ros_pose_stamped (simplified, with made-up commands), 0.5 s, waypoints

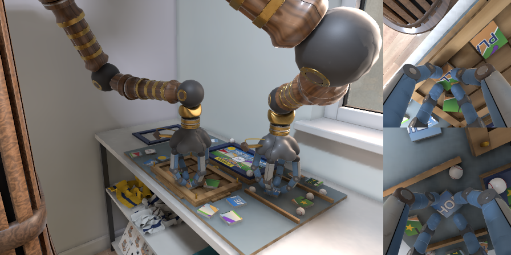R 623 -223 38, 1 0 -100, 93 36 1, 42, tips 0 -31 179, 31 0 179, 0 31 179, -31 0 179. L 413 -52 52, 0 0 -100, 0 100 0, 27, tips 0 23 178, 25 0 180, 0 -24 180, -24 0 180. Base. Camera -50 -713 488, 55 78 -31, 82 -58 0
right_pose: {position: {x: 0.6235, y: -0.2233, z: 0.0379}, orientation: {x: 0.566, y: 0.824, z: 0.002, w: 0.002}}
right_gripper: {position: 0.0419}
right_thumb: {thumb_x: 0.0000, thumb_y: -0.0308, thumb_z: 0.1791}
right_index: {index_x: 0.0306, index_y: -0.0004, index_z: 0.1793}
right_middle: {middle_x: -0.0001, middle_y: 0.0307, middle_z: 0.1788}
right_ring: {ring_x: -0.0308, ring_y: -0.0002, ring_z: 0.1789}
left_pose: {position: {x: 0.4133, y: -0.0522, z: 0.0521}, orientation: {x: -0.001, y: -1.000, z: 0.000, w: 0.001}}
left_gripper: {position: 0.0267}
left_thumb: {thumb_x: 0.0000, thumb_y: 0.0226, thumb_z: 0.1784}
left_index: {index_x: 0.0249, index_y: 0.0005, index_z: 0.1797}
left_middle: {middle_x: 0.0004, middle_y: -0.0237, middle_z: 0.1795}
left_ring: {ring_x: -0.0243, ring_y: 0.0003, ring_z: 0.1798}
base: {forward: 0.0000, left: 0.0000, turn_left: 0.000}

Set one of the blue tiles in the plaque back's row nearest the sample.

right_pose: {position: {x: 0.6233, y: -0.2233, z: 0.0348}, orientation: {x: 0.567, y: 0.824, z: 0.004, w: 0.002}}
right_gripper: {position: 0.0118}
right_thumb: {thumb_x: 0.0000, thumb_y: -0.0154, thumb_z: 0.1755}
right_index: {index_x: 0.0113, index_y: -0.0004, index_z: 0.1743}
right_middle: {middle_x: -0.0001, middle_y: 0.0130, middle_z: 0.1737}
right_ring: {ring_x: -0.0128, ring_y: -0.0002, ring_z: 0.1740}
left_pose: {position: {x: 0.4122, y: -0.0533, z: 0.0539}, orientation: {x: -0.001, y: -1.000, z: 0.000, w: 0.001}}
left_gripper: {position: 0.0415}
left_thumb: {thumb_x: 0.0000, thumb_y: 0.0317, thumb_z: 0.1796}
left_index: {index_x: 0.0301, index_y: -0.0003, index_z: 0.1784}
left_middle: {middle_x: -0.0006, middle_y: -0.0308, middle_z: 0.1791}
left_ring: {ring_x: -0.0304, ring_y: -0.0005, ring_z: 0.1785}
base: {forward: 0.0001, left: 0.0001, turn_left: 0.000}
